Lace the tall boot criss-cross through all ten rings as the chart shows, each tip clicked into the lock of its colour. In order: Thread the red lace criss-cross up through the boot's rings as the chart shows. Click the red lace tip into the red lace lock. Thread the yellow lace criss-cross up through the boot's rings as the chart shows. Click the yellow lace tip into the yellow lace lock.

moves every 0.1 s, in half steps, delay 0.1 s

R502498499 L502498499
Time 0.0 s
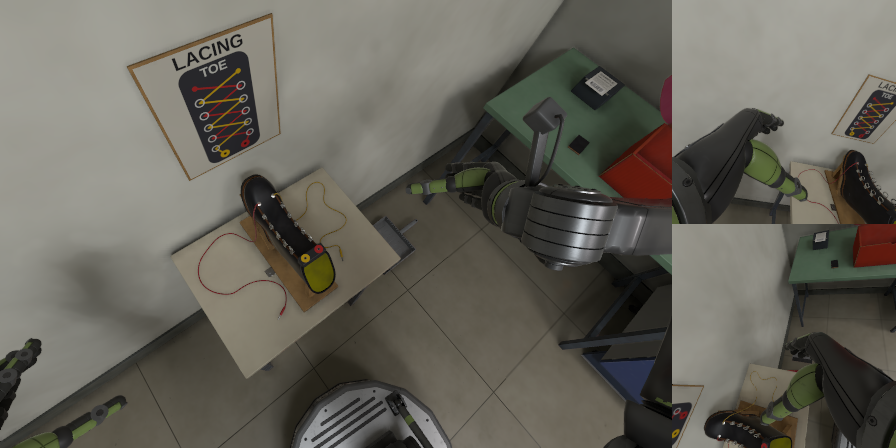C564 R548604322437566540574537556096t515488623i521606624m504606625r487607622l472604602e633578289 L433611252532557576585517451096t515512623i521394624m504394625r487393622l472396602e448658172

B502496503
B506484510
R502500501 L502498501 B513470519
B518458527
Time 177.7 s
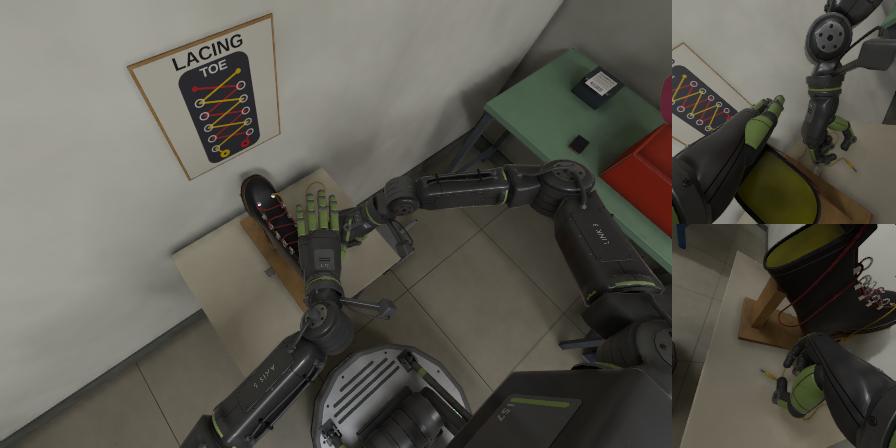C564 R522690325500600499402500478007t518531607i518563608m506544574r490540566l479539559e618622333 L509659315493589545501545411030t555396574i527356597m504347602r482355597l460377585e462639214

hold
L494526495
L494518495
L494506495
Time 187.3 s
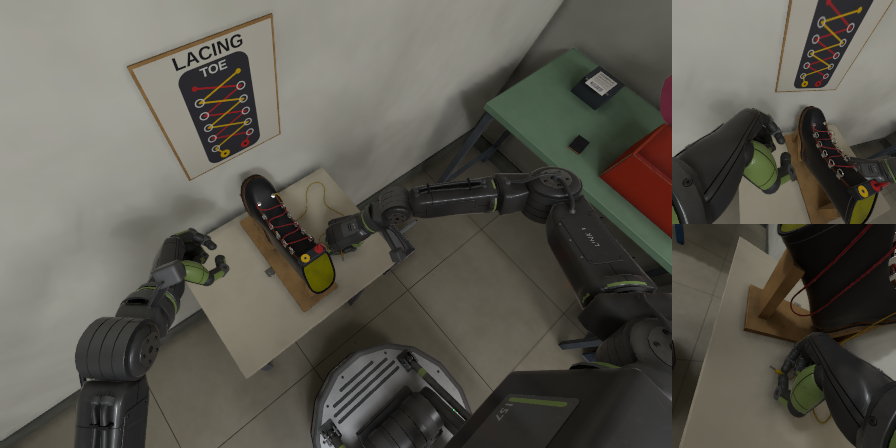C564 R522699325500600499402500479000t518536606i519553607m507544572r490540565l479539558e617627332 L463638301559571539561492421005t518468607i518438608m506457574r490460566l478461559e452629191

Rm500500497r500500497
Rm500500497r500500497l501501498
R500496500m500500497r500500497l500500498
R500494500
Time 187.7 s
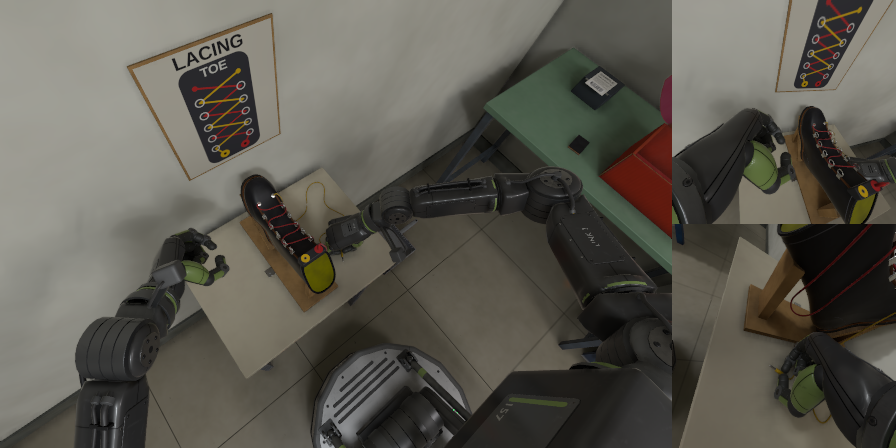C564 R522699324500600499402500479000t518536606i519553607m507544569r490540561l479540555e617627332 L463638301559571539561492421005t518468607i518438608m506457574r490460566l478461559e452629191

R500488500m500500497r500501498l500500498
R502482499
R502478499
R502478499i501496498m500500498r500501498l500501499
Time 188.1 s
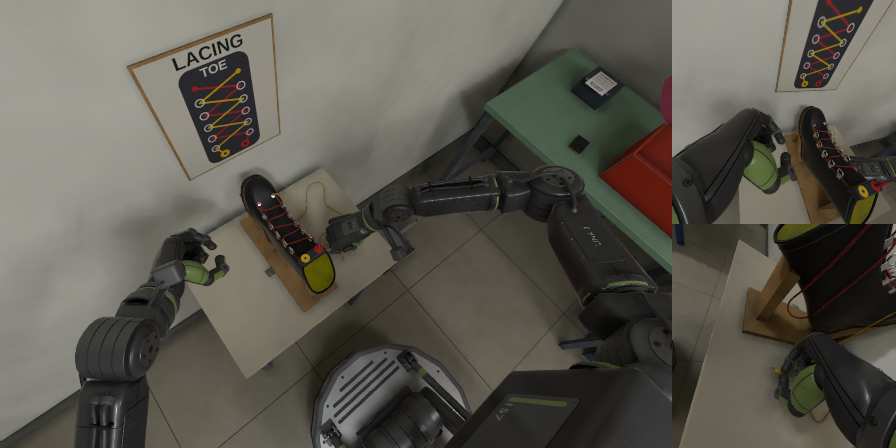C564 R522697325500600499402500479000t518537606i519553607m507544566r490541559l479540553e617626332 L463638301559571539561492422005t518468607i518438608m506457574r490460566l478461559e452629190

R500482500
R499488498
hold
R502496499
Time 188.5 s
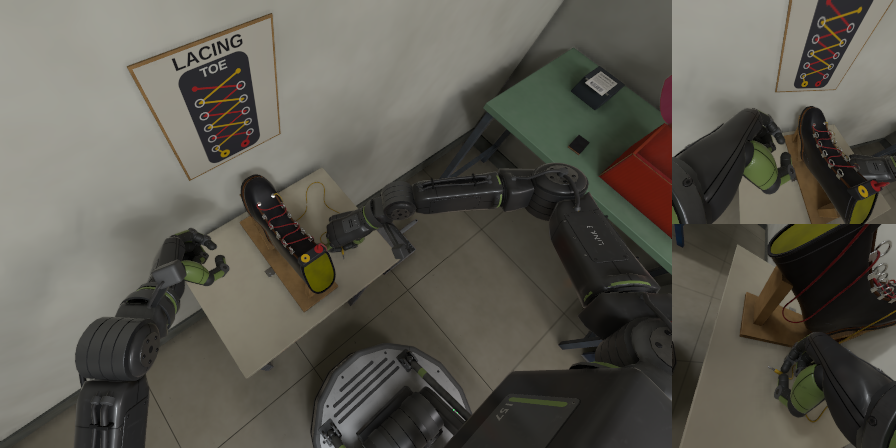C564 R522694325500600499402500479000t518536606i519552607m507544564r490542557l478541552e617625332 L463638301559571539561492422005t518468607i518438608m506457574r490460566l478461559e452629190

hold
hold
hold
R500492500501504502500e499492502 L503504510501500498500
R499482502501510504500 L507510523502500493500
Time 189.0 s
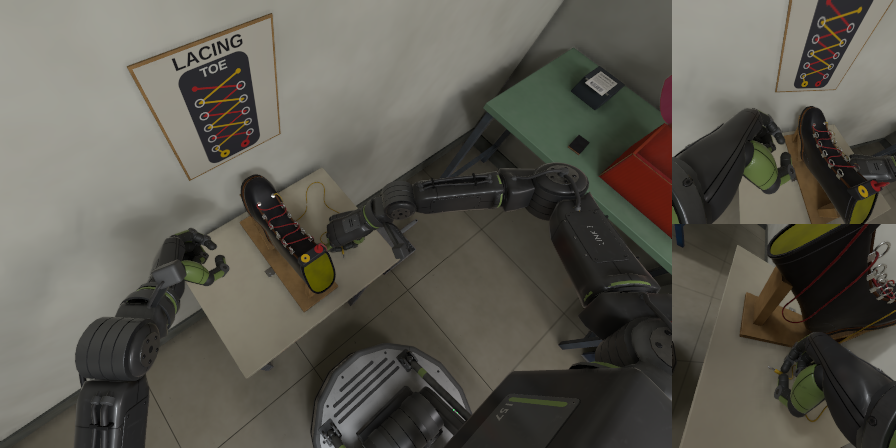C564 R522694325500600499402500479000t518536606i519552607m507544564r490542557l478541552e618624332 L463638301559571539561492422005t518468607i518438608m506457574r490460566l478461559e452629190

R496468507504518505500 L513522542502498487500
R495458510506524505500 L517530556506498484500
R495448512506530507500 L520536561506498484500
R494442514507534508500 L524538558504498486500
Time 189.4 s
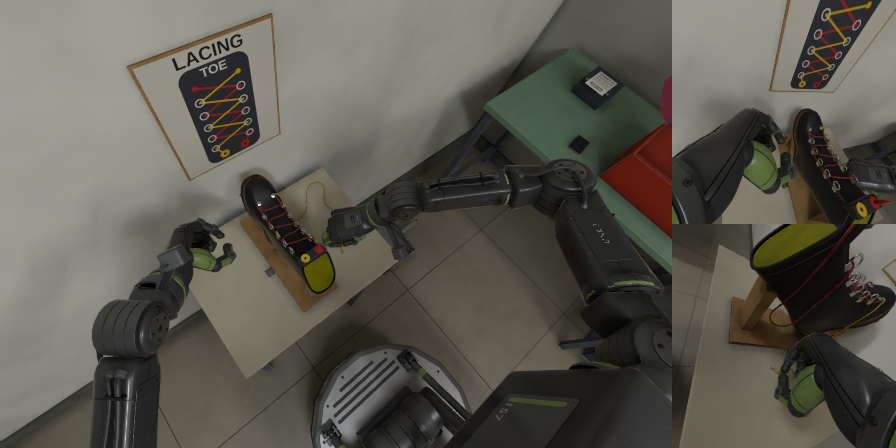C564 R521688326497600502400498491000t518536606i519552607m507544564r490542557l478541552e619621333 L465642309565564541561488422005t518468607i518438608m506457574r490460566l478461559e454633197

R492438515507536508500 L528536546503498491500
R491438517509538508500 L529530533503498495500
R488442522509538510500 L528526523
R483448528507536510500 L527522519
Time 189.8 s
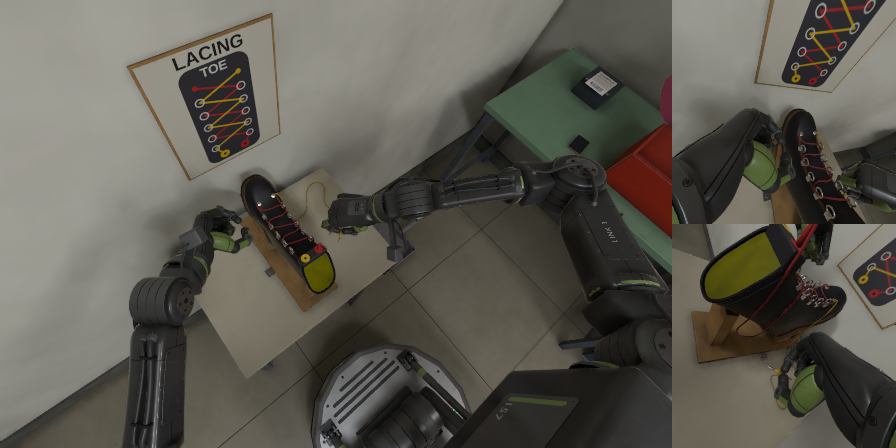C564 R519675330493599508402491517000t518536606i519552607m507544564r490542557l478541552e622619333 L470650320569558543561485422005t518468607i518438608m506457574r490460566l478461559e459638206

R477452536507536508500 L521518515
R474456545509536508500 L516512510
R471456549509536508500e461490503 L507506504e499498504
R471458550507536508500e457488503
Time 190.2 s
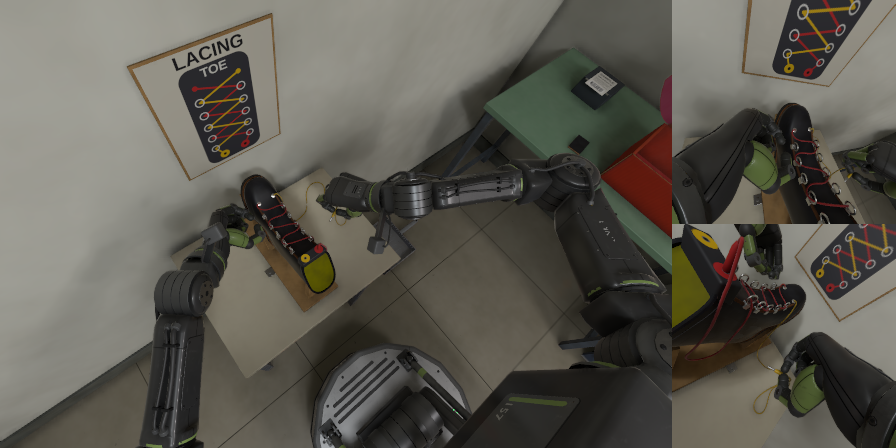C564 R514665339489598517411483542000t518536606i519552607m507544564r490542557l478541552e617619334 L475654324569558543561485422005t518468607i518438608m506457574r490460566l478461559e461641209

R469458551509536508500
R469460549509536508500
R467462537509532508500 L502498499
R464466526506526507500
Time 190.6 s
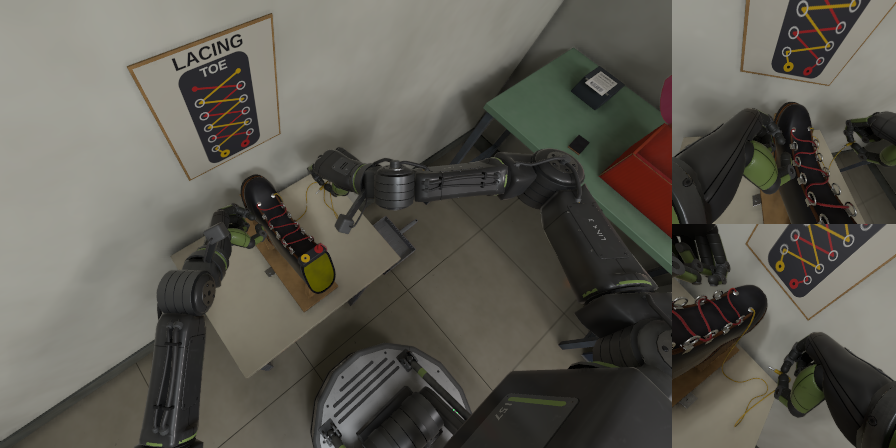C564 R507657350489596525427475563000t518536606i519552607m507544564r490542557l478541552e608617334 L475655324569558543561485422005t518468607i518438608m506457574r490460566l478461559e460640209

R458472506506518505500
R454480487503512503500
R451486471
R451488463e441490484
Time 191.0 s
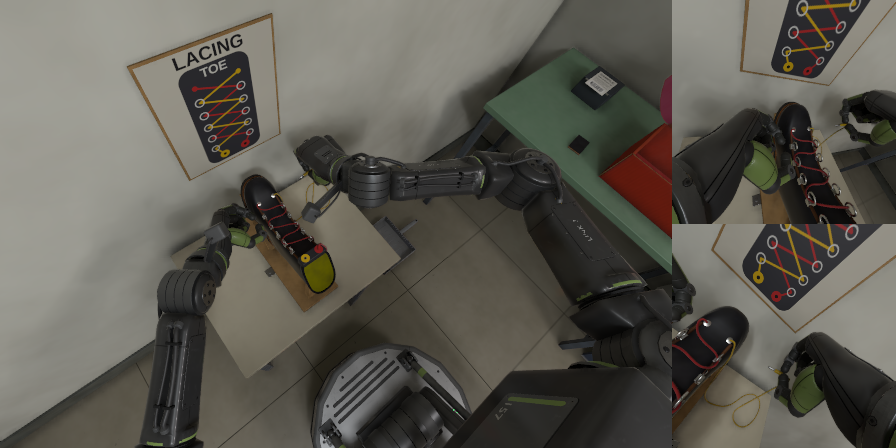C564 R498651353490595529438471573000t518536606i519552607m507544564r490542557l478541552e595616332 L475655324569558543561485422005t518468607i518438608m506457574r490460566l478461559e460640209

R454492459
R463496461
R472500462
R481500464
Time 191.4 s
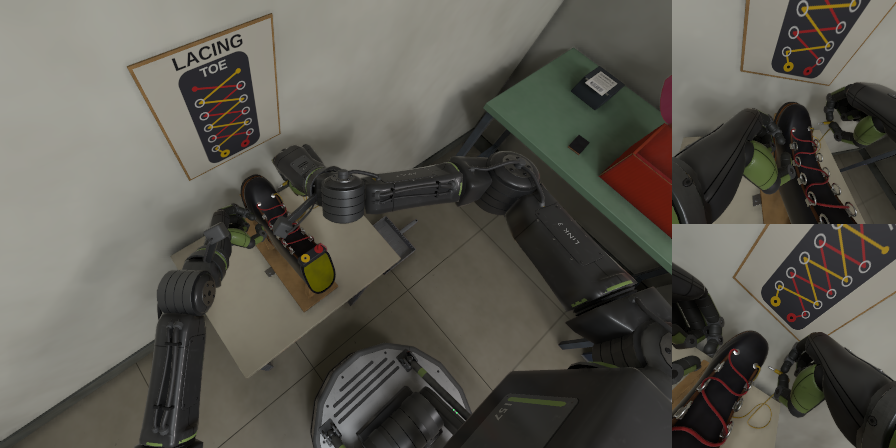C564 R488650345490595530438471573000t518536606i519552607m507544564r490542557l478541552e585615329 L475655324569558543561486422005t518468607i518438608m506457574r490460566l478461559e460640209

R486502467504498499500
R489504470506494498500
R492508473509488495500
R494508475510484493500
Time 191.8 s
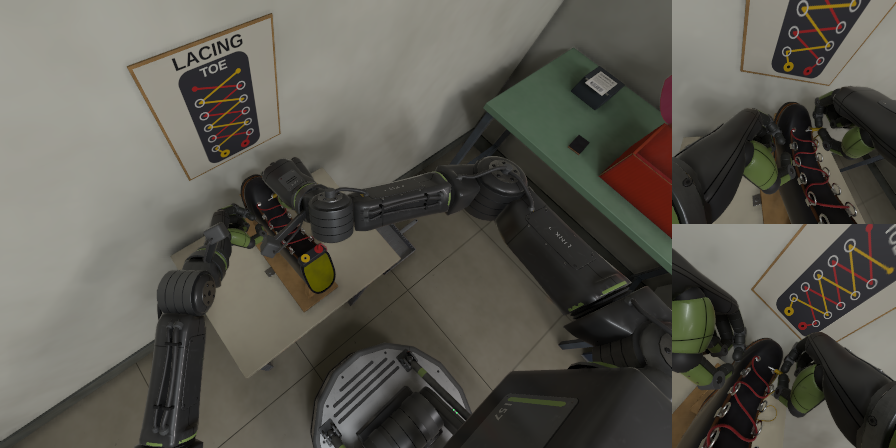C564 R484650338490594532437469571000t518536606i519552607m507544564r490542557l478541552e580616326 L475655324569558543561486422005t518468607i518438608m506457574r490460566l478461559e460640209

R496506480510484493500
R498504488510488493500
R500504494507492496500t501503500i501496497r499501500e498492501
R501500496
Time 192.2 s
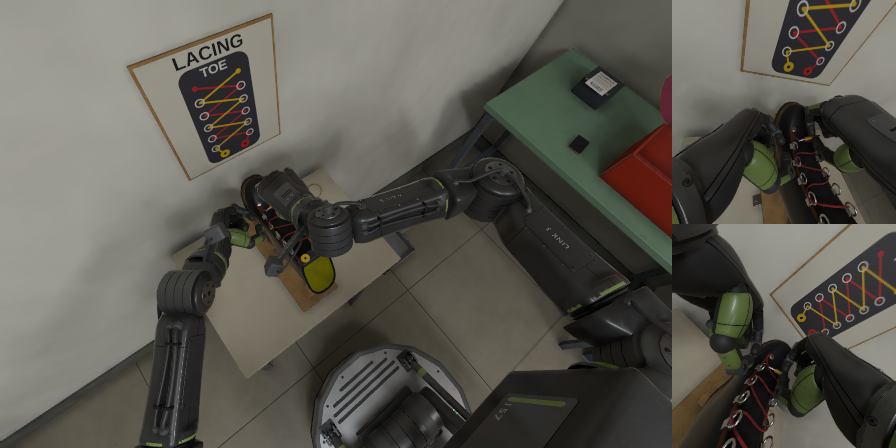C564 R483652334491592538428468561000t518536606i519552607m507544564r490542557l478541552e579616326 L475655324569558543561486422005t518468607i518438608m506457574r490460566l478461559e460640209

R503498497500498500500
hold
hold
Rt500504497i500499500
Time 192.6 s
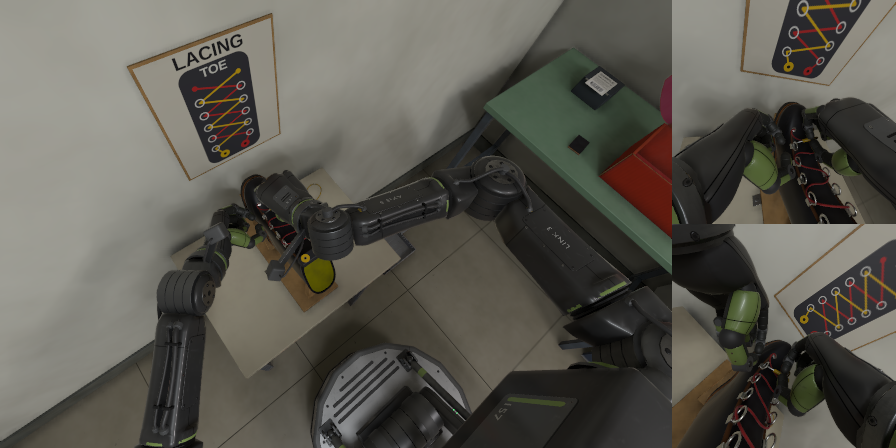C564 R483653333491592539426468559000t518537607i520550605m507544564r490542557l478541552e579615326 L475655324569558543561486422005t518468607i518438608m506457574r490460566l478461559e460640209

hold
hold
R502498501i500498500
Rt500503499
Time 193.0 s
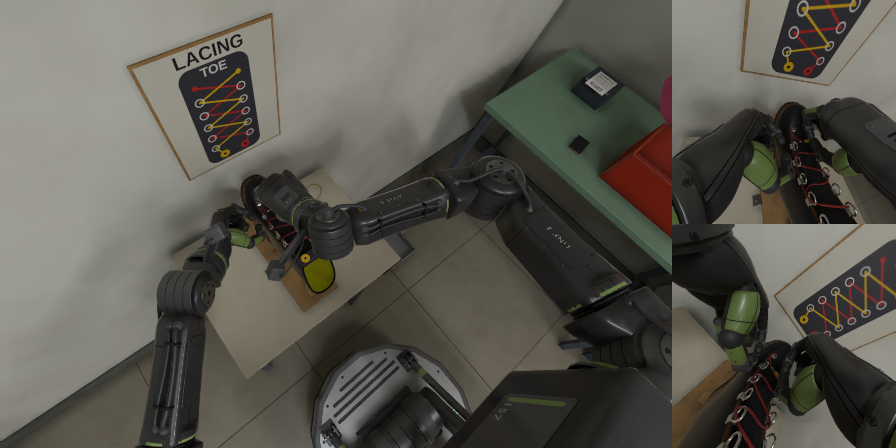C564 R483653333491592539426468559000t518539606i520550606m507544564r490542557l478541552e579615326 L475655324569558543561486422005t518468607i518438608m506457574r490460566l478461559e460640209

hold
Rt500502499i500499500m500500501r500500501
Rt500502499m500500502l501500501
Rm500500503r500499502l501499502
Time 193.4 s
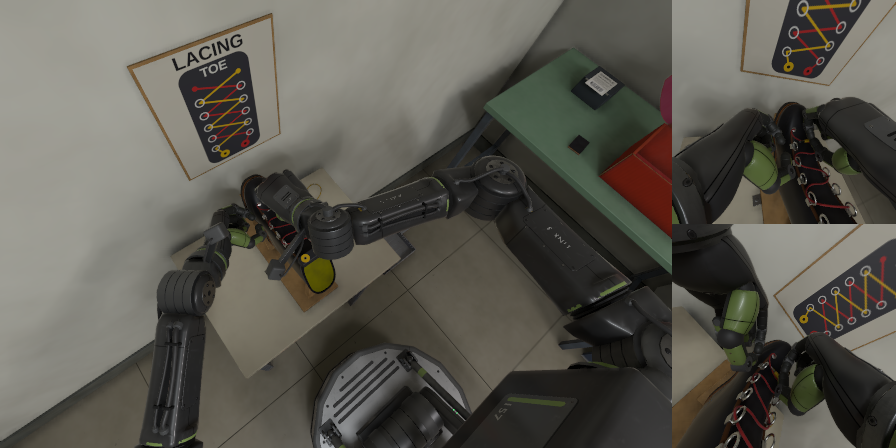C564 R483653333491592539426468559000t518539606i520550606m507544564r490542558l478541552e579615326 L475655324569558543561486422005t518468607i518438608m506457574r490460566l478461559e460640209

hold
Rm500500502
Rr500500501
hold
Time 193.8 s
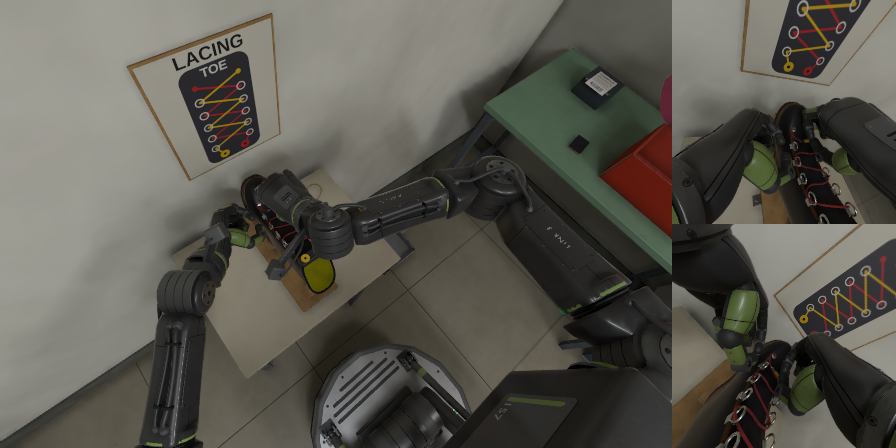C564 R483653333491592539426468559000t518538606i520550607m507544567r490541560l479540554e579615326 L475655324569558543561486422005t518468607i518438608m506457574r490460566l478461559e460640209

hold
hold
hold
Rt500502499
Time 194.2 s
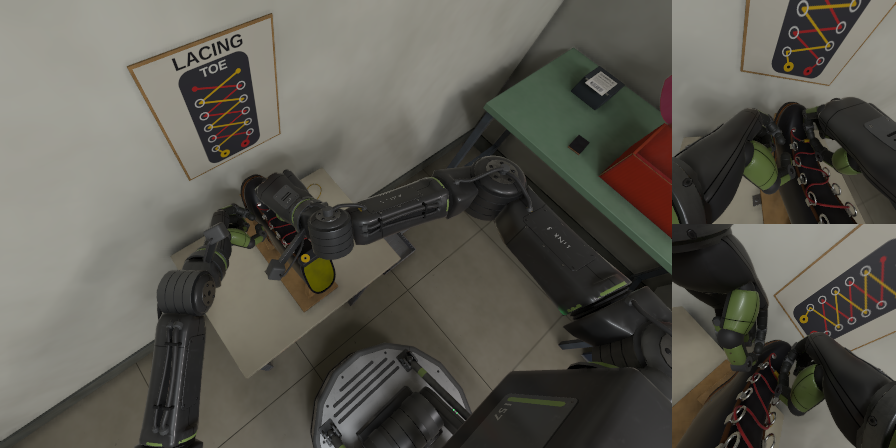C564 R483653333491592539426468559000t518538606i520550607m507544568r490542560l479540554e579615326 L475655324569558543561486422005t518468607i518438608m506457574r490460566l478461559e460640209

hold
hold
hold
hold
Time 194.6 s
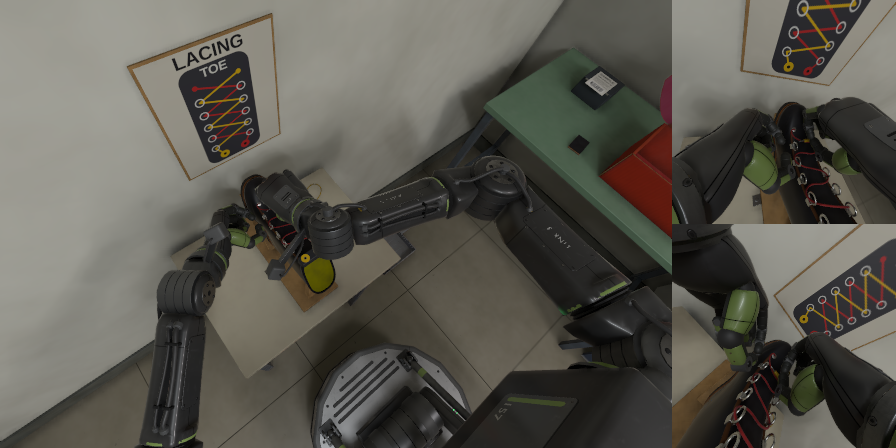C564 R483653333491592539426468559000t518538606i520550607m507544568r490542560l479540554e579615326 L475655324569558543561486422005t518468607i518438608m506457574r490460566l478461559e460640209

hold
hold
hold
R504498501495504506500t500501499i499500500m500500501l500500501
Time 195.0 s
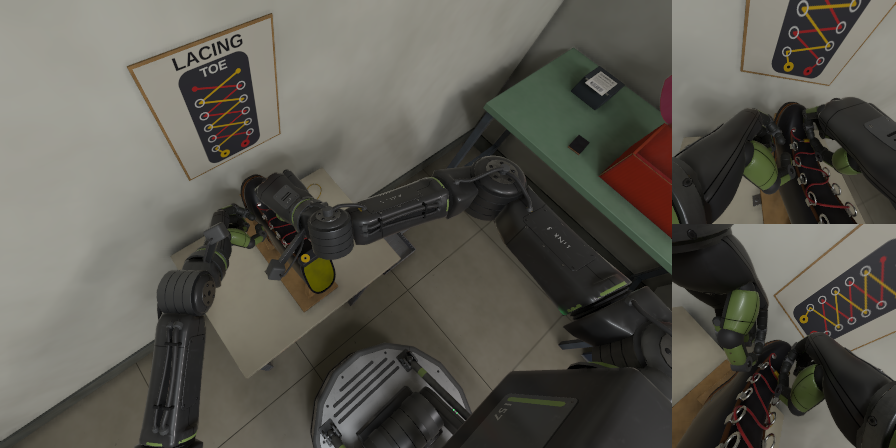C564 R483653333491592539426468559000t518538606i520550607m507544568r490542560l479540554e579615326 L475655324569558543561486422005t518468607i518438608m506457574r490460566l478461559e460640209

R507500502491508511500t500499499i499504501m500499503r500500502l500500502
R509502502484510517500t500496500i499509501m500500502l500500503
R509502502483512520500t500495501i499510501m499500502r500500502l500500503
R507500502488510514500t500496501m499500502r500500502
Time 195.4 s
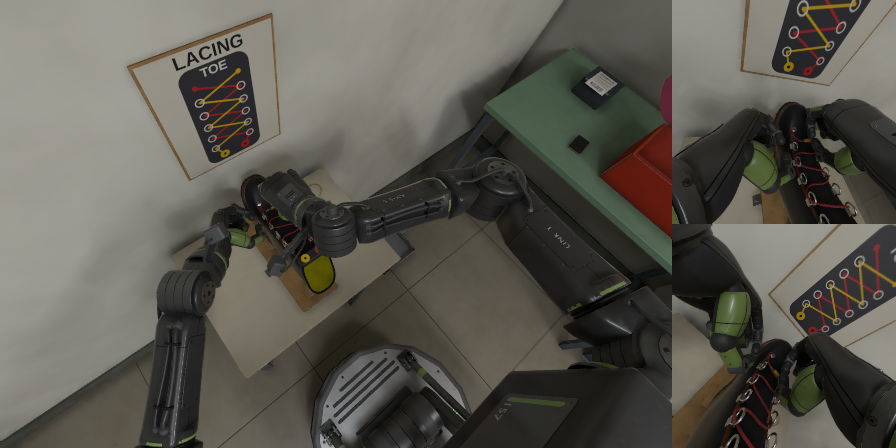C564 R483653333486593533432467565000t518537606i519554607m507544570r490542562l478540556e581617327 L475655324569558543561486422005t518468607i518438608m506457574r490460566l478461559e460640209

R504498501494504508500t500498500r500500502l500500502
R502498499m500500502r500500502
Rm500500502
Rm500500502r500499501l501499501
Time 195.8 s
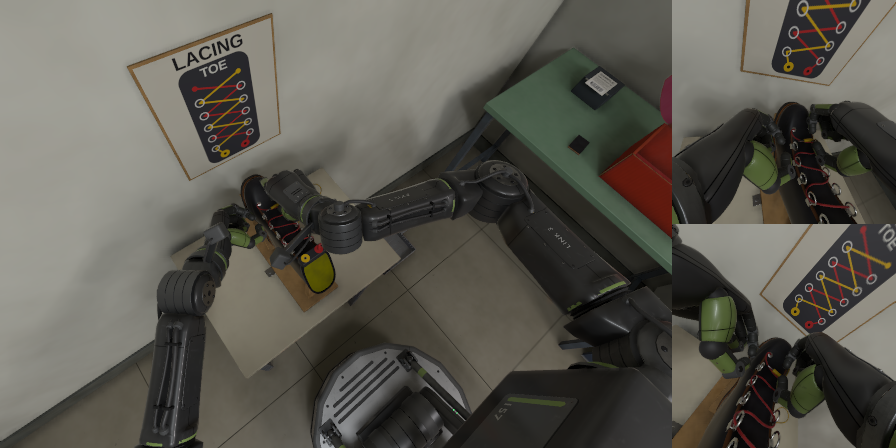C564 R484653334480594528437466570004t518534606i518561608m506544572r490541564l478540559e583619327 L475655324569558543561486422005t518468607i518438608m506457574r490460566l478461559e460640209

Rm500500502r500499501
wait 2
R502500499497502503500
R502502501492502507500
R503506503487502512500
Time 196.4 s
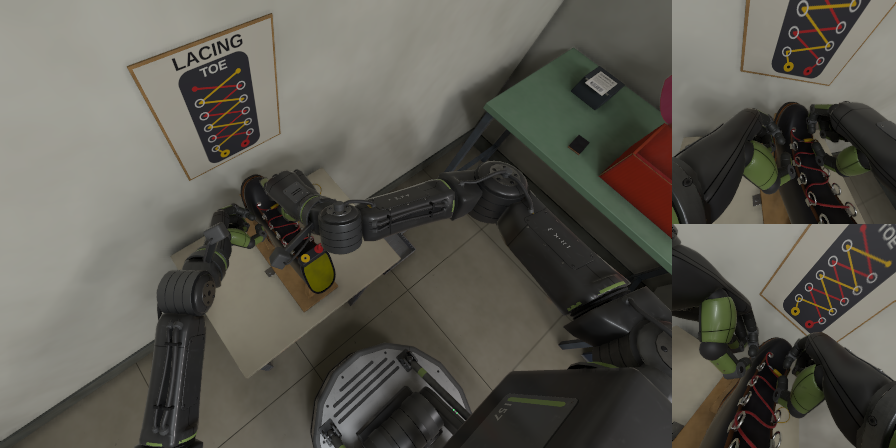C564 R484654333479594527438466571004t518533606i518561608m506543574r490541566l479539560e583620327 L475655324569558543561486422005t518468607i518438608m506457574r490460566l478461559e460640209

R501508504486502515500
R501508504489500512500
R503506503492500509500t498500501
hold
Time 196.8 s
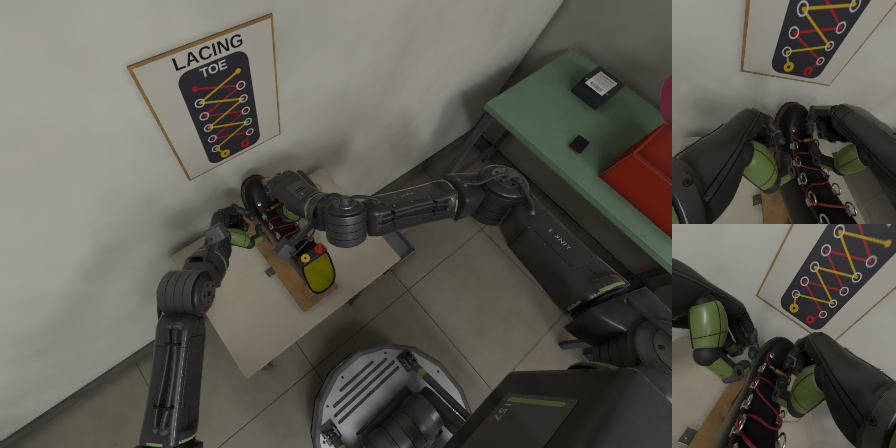C564 R483655333471594518441468574004t519533606i518561608m506543574r490541566l479539560e586623328 L475655324569558543561486422005t518468607i518438608m506457574r490460566l478461559e460640209

R503502503
Ri499500500
hold
R505502503502500499500
R505502503511502501500t498500499
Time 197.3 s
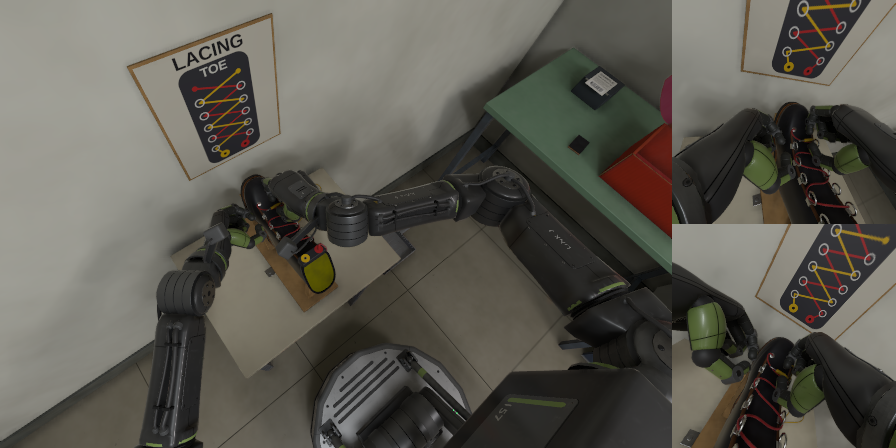C564 R483655333470594517442468575004t518533607i518561608m506543574r490541566l479539560e587624328 L475655324569558543561486422005t518468607i518438608m506457574r490460566l478461559e460640209

R506502500518504503500e498502499
R506502500515504502500t497500499i500499500
R504500501i500499500
hold
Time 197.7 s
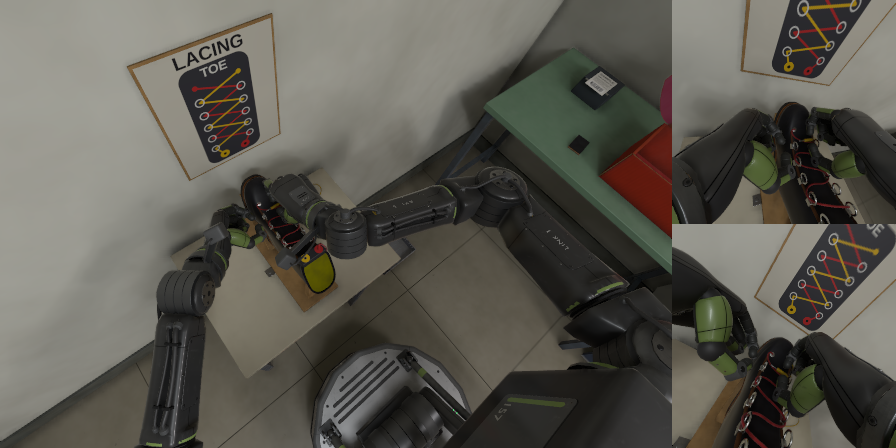C564 R483655333469591527444460573003t518534606i518561608m506543574r490541566l479539560e586624327 L475655324569558543561485422005t518468607i518438608m506457574r490460566l478461559e460640209

hold
Rt499503500i501495500
Rt499504501
Rt500503501i501495500
Rt499502500i500495500
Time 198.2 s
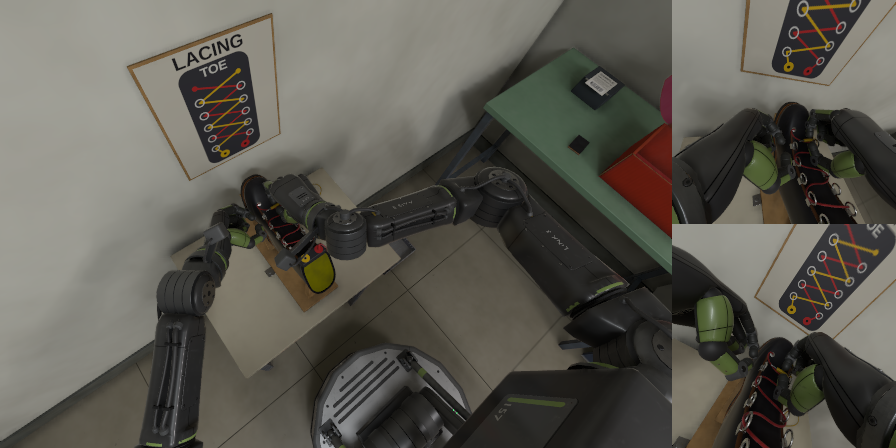C564 R483655333470591527444460573000t518537606i519557608m506543574r490541566l479539560e586624327 L475655324569558543561486422005t518468607i518438608m506457574r490460566l478461559e460640209

Rt499502500i500495500
Ri500497500
Rt499499500
Rt499502498i501495497m500500499r500500499l500500499
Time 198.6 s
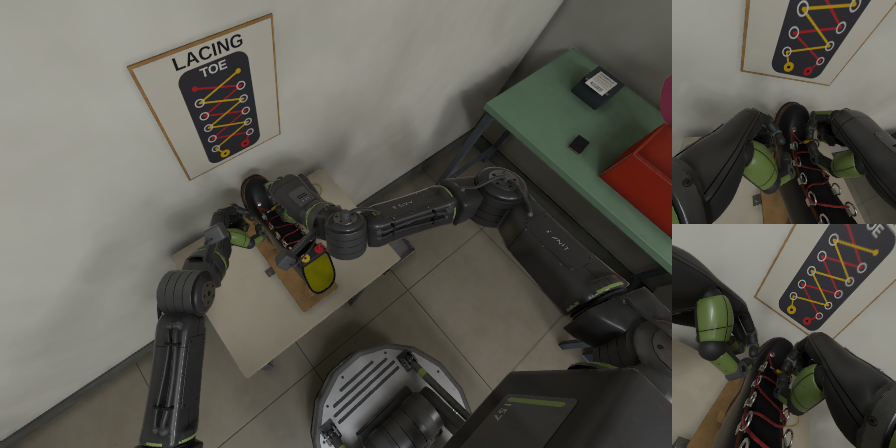C564 R483655333470591527444460573000t519537607i519554609m506543574r490541566l479539560e586624327 L475655324569558543561486422005t518468607i518438608m506457574r490460566l478461559e460640209

Rt499504498i501494497m500500497r500500497l501500497
Rt499504498
Rm500500497r500500497
Rm500500497r500500497l501500497
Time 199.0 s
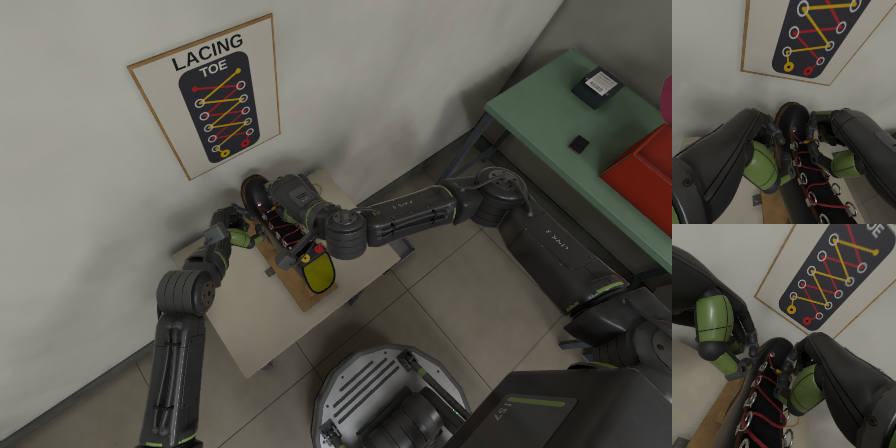C564 R483655333469591527444460573000t519537606i519553609m506543572r490540563l479539557e586624327 L475655324569558543561486422005t518468607i518438608m506457574r490460566l478461559e460640209

Rm500500497
hold
Rm500500497r500501497l500501498
hold
hold
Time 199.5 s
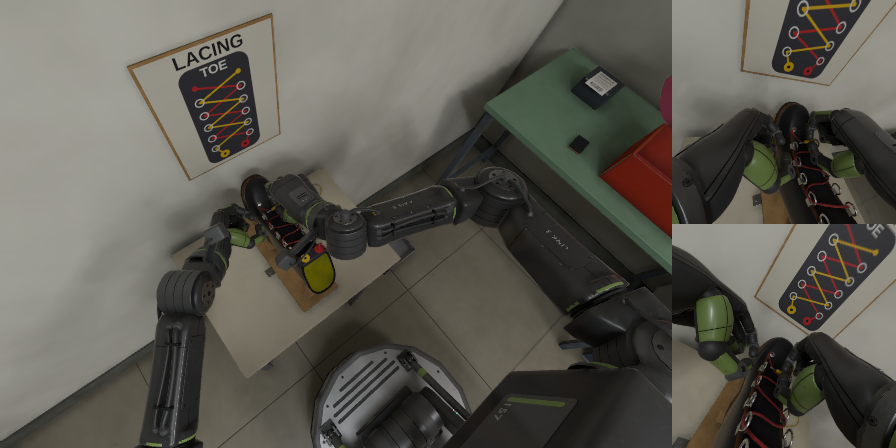C564 R483655333469591527444460573000t519537606i519553609m506544568r490541560l479539554e586624327 L475655324569558543561486422005t518468607i518438608m506457574r490460566l478461559e460640209

R504496501m500501498r500501499l500501499
R502494499
R501492498504498493500
R499490496509498483500
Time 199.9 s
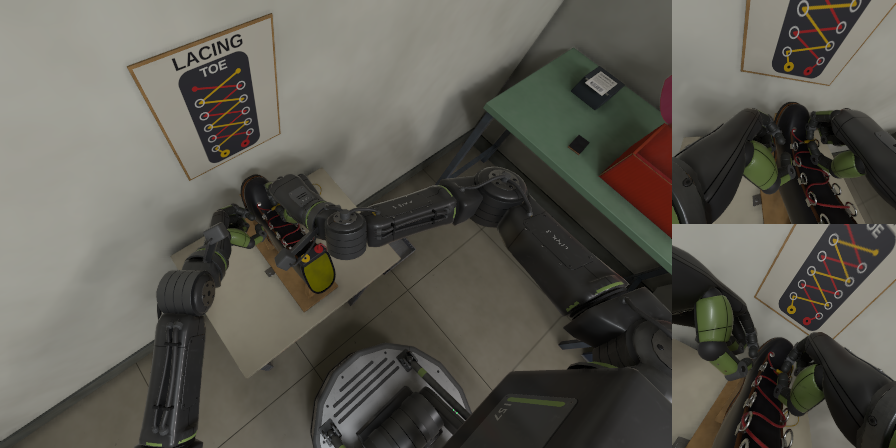C564 R483655333470591527444460573000t519537606i519553609m506544565r490542558l479540553e586624327 L475655324569558543561485422005t518468607i518438608m506457574r490460566l478461559e460640209

R498490494513498475500
R498492492516498470500
R498492494514498471500t500502499i501496497m500500501r500500501
R498494494510498476500m500499502l500500501e472474490
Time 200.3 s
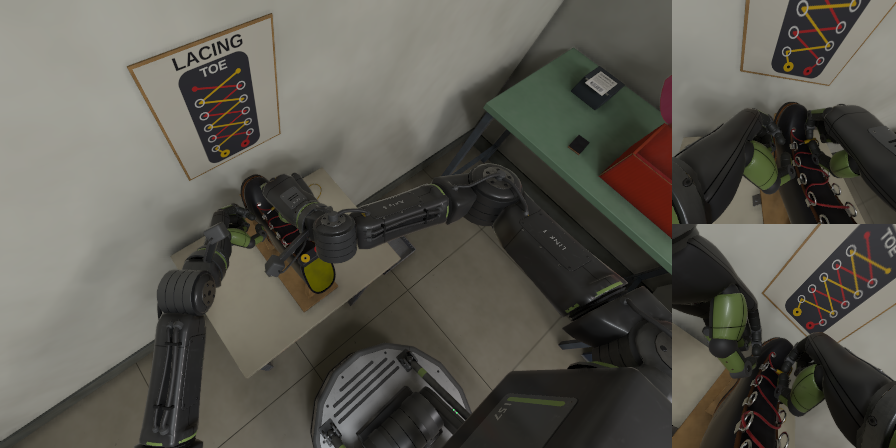C564 R483654333485593535437464569000t518537606i519553609m506545565r490542558l479541553e579619326 L475655324569558543561486422005t518468607i518438608m506457574r490460566l478461559e460640209

R501496498505498488500r500500502
R502496499503500497500m500500502l500500502
hold
hold
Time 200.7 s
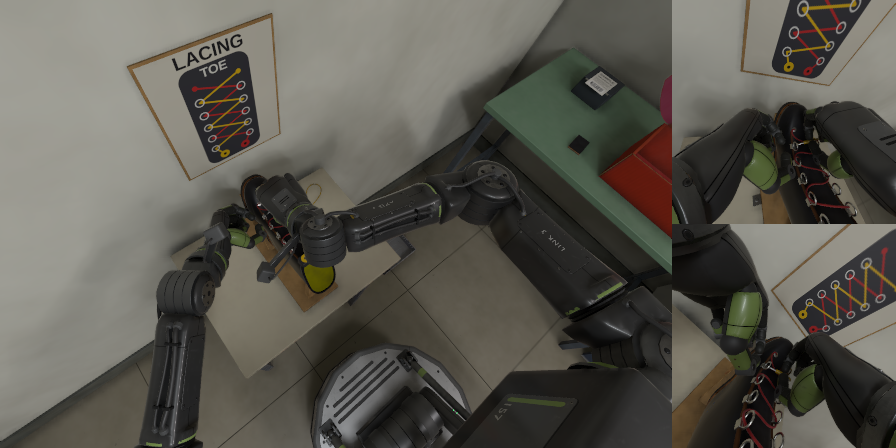C564 R483654333495592539432468566000t518537606i519553609m506544567r490542559l478541554e576616324 L475655324569558543561486422005t518468607i518438608m506457574r490460566l478461559e460640209

hold
hold
hold
hold
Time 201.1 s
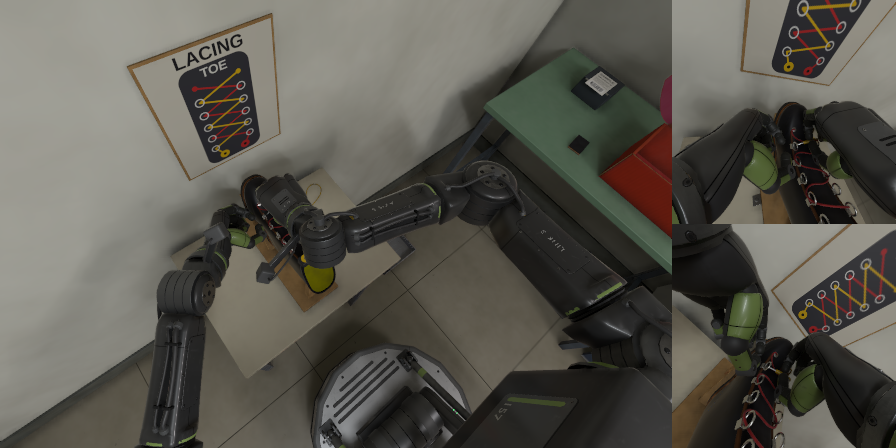C564 R483654333495592540432468566000t518537606i519553609m506544567r490542560l478541555e575616324 L475655324569558543561485422005t518468607i518438608m506457574r490460566l478461559e460640209

hold
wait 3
R502498499495496504500
R502498501492490507500
R502496501488486510500
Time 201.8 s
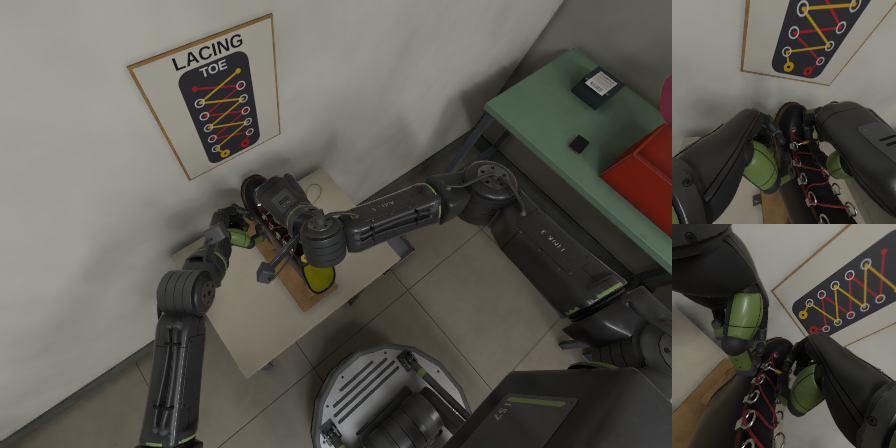C564 R483654332494592538432468566000t518537606i519553609m506544567r490542560l478541555e576616325 L475655324569558543561486422005t518468607i518438608m506457574r490460566l478461559e460640209

R502496501488486510500i500497499
R502496499492490507500
R502498499495496504500
hold
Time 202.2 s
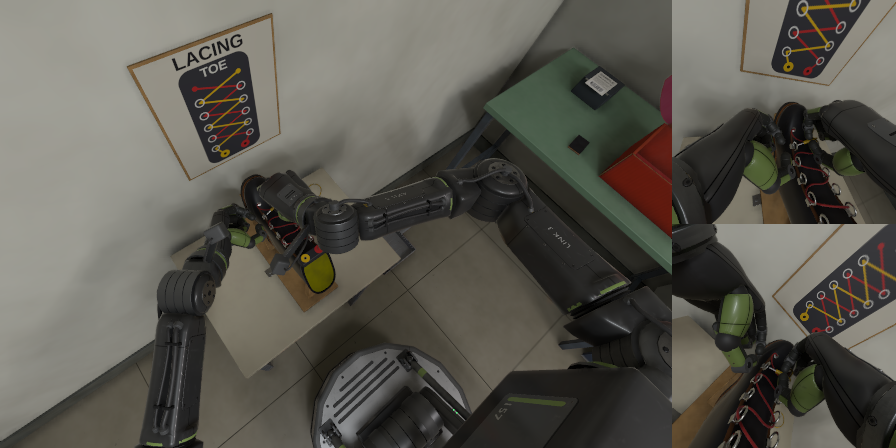C564 R483654332485594530428469562000t518537606i519553609m506544567r490542560l478541555e582618327 L475655324569558543561486422005t518468607i518438608m506457574r490460566l478461559e460640209

R499500496499502502500
R495500491499506502500
R492502486497510503500
R489502484497510503500
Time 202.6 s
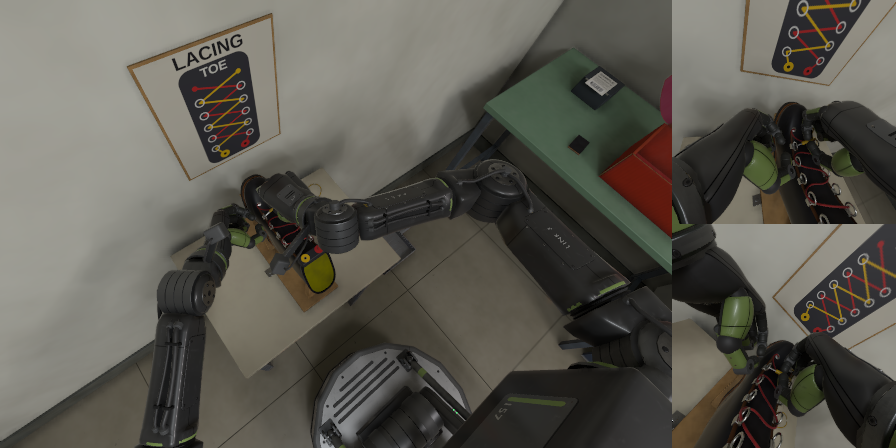C564 R482654332484594529429469563000t518537606i519553609m506544567r490542560l478541555e581618327 L475655324569558543561486422005t518468607i518438608m506457574r490460566l478461559e460640209

R489502484497510503500
R493500490
R498500494499502502500
hold
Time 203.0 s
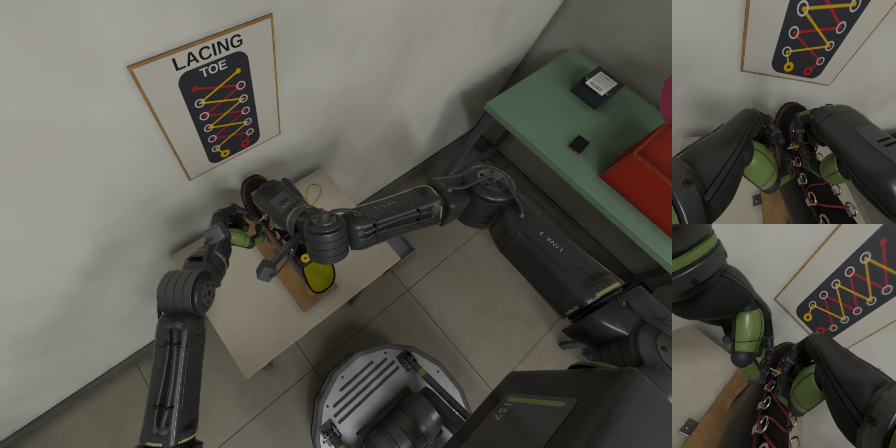C564 R479655329484595528434469569000t518537606i519553609m506544567r490542560l478541555e577620324 L475655324569558543561486422005t518468607i518438608m506457574r490460566l478461559e460640209

R502498499
hold
hold
L502498501495500506500
L505498503491500511500
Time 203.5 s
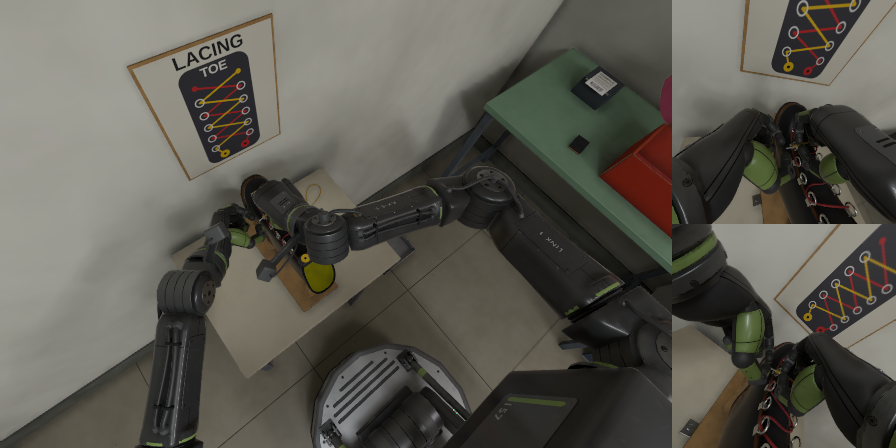C564 R479655329483595527435469569000t518537606i519553609m506544567r490542560l478541555e577620324 L475655324569558543561486422005t518468607i518438608m506457574r490460566l478461559e460640209

L507496504482502518500
Rt500503498 L508496506476502524500
L508496506475500526500
L508496506475500526500
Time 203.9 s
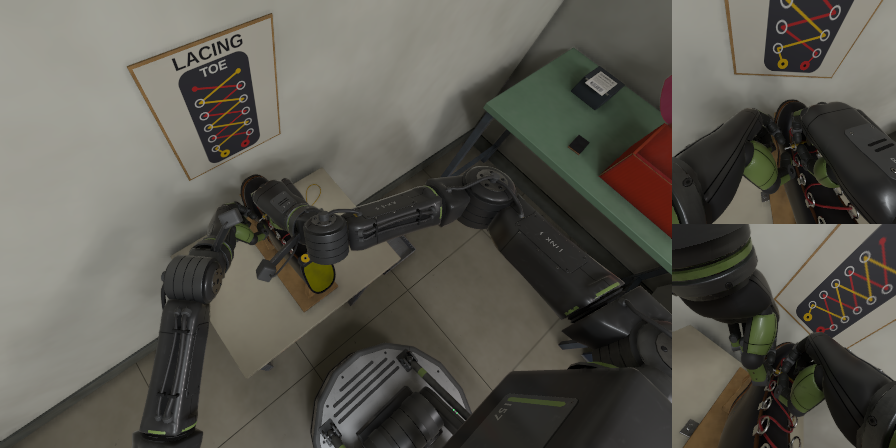C564 R479655329483595527435469569000t518537606i519553609m506544567r490542560l478541555e577620324 L476655325561571535562484423005t518468607i518438608m506457574r490460566l478461559e460636214

L508496506475502526500
L508498506478502523500
L505498503486500515500
L504498501493500506500
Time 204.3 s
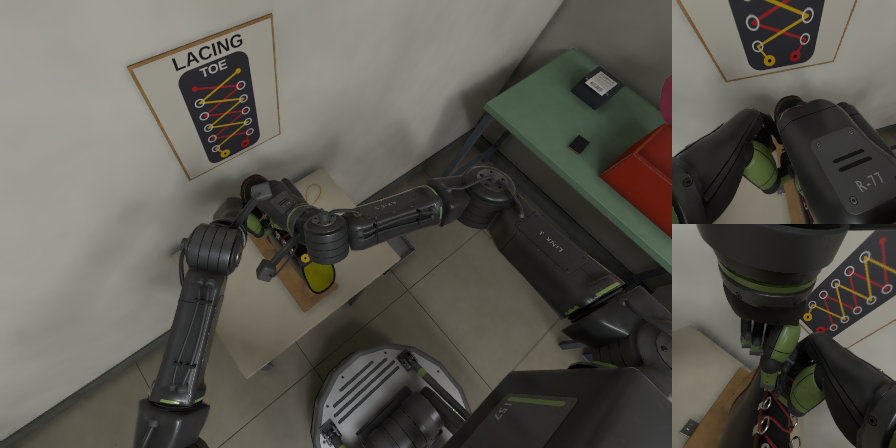C564 R479655329483595527435469569000t518537606i519553609m506544567r490542560l478541555e577620324 L476656325547586520565482426005t518468607i518438608m506457574r490460566l478461559e461628223

hold
L502498499
hold
Li499501500
Lt500495500i500505500
hold
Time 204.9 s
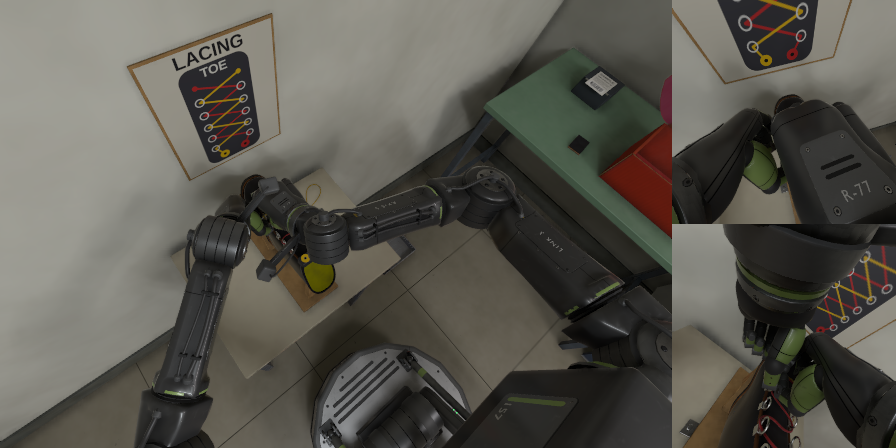C564 R479655329483595527435469569000t518537606i519553609m506544567r490542560l478541555e577620324 L476656325544588518566482427005t518468607i518438608m506457574r490460566l478461559e461627224

Li501505500
Li501505500
Li501505500
Lt500499500i501505500
